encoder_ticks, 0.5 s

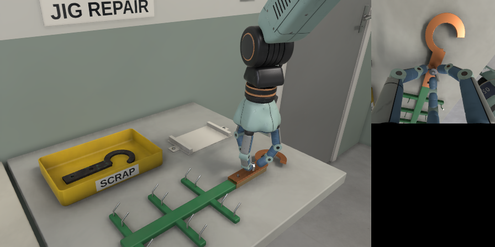R joints 13 15 110 3 44 169, 417 -98 860, 0 0 -100, -100 8 0, 22, tips 0 -20 146, 17 9 146, -16 9 145. Torso joints 164. Base. Camera 25 314 1225, 76 -47 -45, -52 -85 0
2195,2215,3301,2088,2551,3973,22,0,-20,146,17,9,146,-16,9,145,164,0,0,2048

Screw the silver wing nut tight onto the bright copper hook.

2198,2188,3290,2087,2589,3868,35,0,-26,147,22,13,147,-22,12,146,164,0,0,2048
